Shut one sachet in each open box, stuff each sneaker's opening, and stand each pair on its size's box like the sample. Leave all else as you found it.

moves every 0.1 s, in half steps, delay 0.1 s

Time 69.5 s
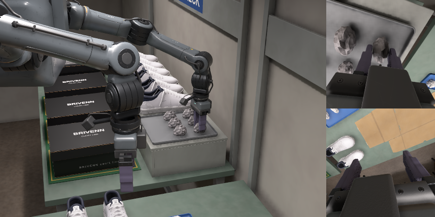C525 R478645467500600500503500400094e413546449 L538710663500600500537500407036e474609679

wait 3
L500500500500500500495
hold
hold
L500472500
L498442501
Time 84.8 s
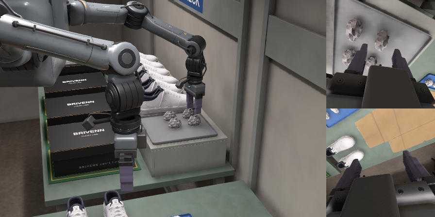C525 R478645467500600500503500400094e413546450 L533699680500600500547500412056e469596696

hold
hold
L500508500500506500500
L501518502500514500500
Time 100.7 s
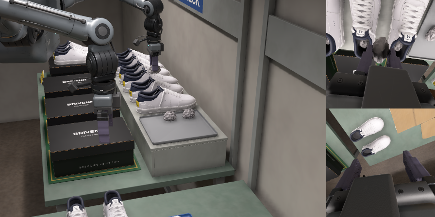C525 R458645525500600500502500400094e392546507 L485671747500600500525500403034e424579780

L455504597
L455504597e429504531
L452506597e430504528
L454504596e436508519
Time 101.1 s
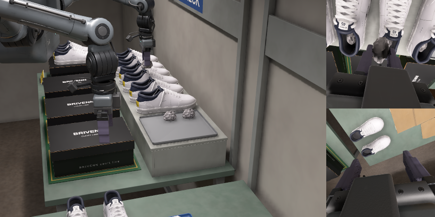C525 R458645525500600500502500400094e392546507 L475672768500600500526500403034e408580787

L454504596501498502500
L455504597
L455504597
L455506597
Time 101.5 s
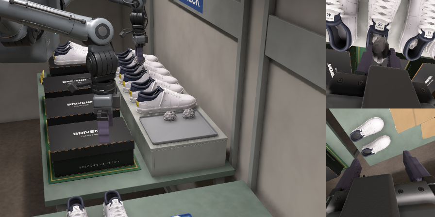C525 R458645525500600500502500400094e392546507 L464673790500600500527500404034e395582790

L454506596
L456508592502498499500
L459512585
L470520564
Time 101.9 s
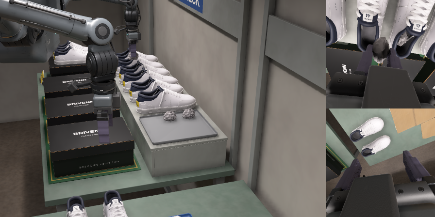C525 R458645525500600500502500400094e392546507 L455675810500600500528500404034e388584791

L481522541
L491514520
hold
hold
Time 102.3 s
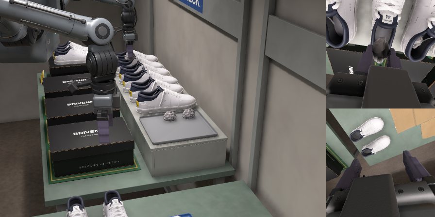C525 R458645525500600500502500400094e392546507 L452678816500600500528500404034e388585791

hold
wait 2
L501500497
L502500496
L501500497
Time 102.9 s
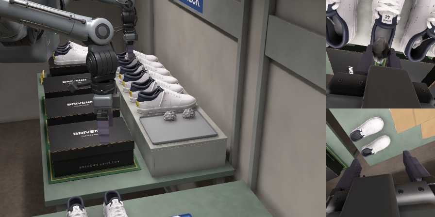C525 R458645525500600500502500400094e392546507 L452678815500600500528500404034e388585791

hold
hold
L499522498
L499544498500498500500
L501554497
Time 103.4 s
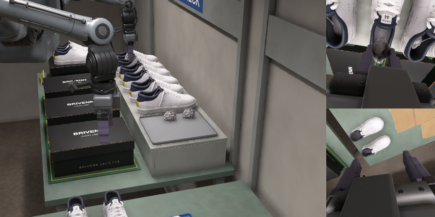C525 R458645525500600500502500400094e392546507 L452681815500600500528500404034e389585791

L502554499
L500544500
L497532499500500500510
L500518500
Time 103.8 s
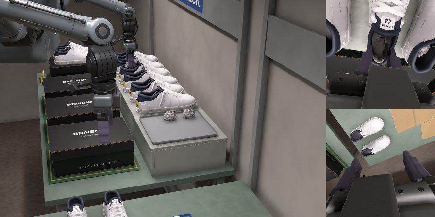C525 R458645525500600500502500400094e392546507 L452692815500600500528500404034e393586791

L501508502
hold
L500500500
hold
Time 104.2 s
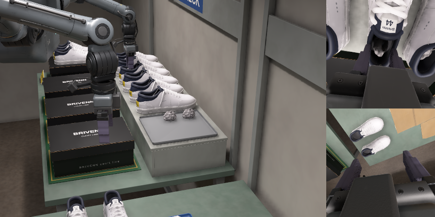C525 R458645525500600500502500400094e392546507 L452694815500600500528500404044e393587791

hold
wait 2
L503472493500500500512
L510444482
L530440457
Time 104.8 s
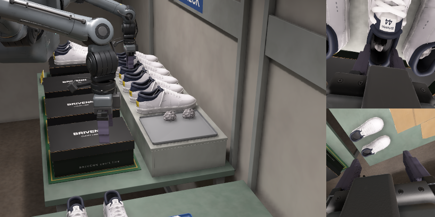C525 R458645525500600500502500400094e392546507 L453689814500600500528500404044e391586791

L546452431
L557470414
L559488410e546490494
L560498408e558490487
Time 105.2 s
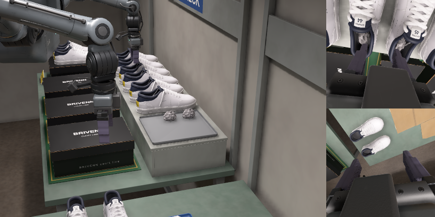C525 R458645525500600500502500400094e392546507 L463680798500600501528501404056e397584790

L560498408e561488487
L558500409
L560500408
L559500406
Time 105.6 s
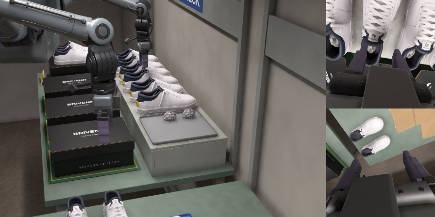C525 R458645525500600500502500400094e392546507 L476680778500600501529501404056e412582786

L558500409
L561500409
L560500408e575496457
L560500408e574496453
